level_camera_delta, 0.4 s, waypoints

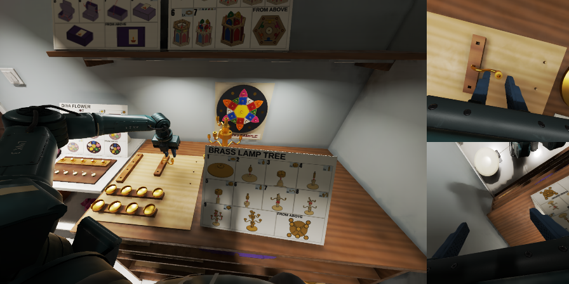R 498 142 33, 0 100 -1, -91 0 42, 110. L -213 458 545, -3 97 24, 100 5 -8, 28. Base. Head 25 35. Camera 558, 0 57 82, 100 0 0

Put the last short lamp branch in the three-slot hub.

R500500500 L501539500500501500500 B500500500 E499500
